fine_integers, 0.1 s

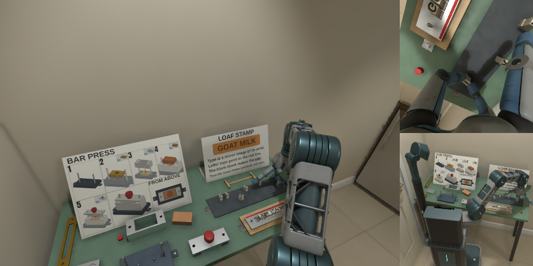R 394 -502 817, 0 0 -100, 94 -34 0, 12, tips 0 -15 158, 124 0 138, 0 16 159, -124 0 138. Base. Camera 18 120 1474, 74 -41 -53, -48 -88 0
39357,-50186,81736,25731,17957,20,1163,0,-1496,15829,12388,0,13827,0,1567,15851,-12409,0,13808,0,0,0

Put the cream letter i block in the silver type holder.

39358,-50196,82318,25733,17960,19,0,0,-1339,15644,12038,0,14127,0,1135,15554,-12009,0,14158,1,-1,1
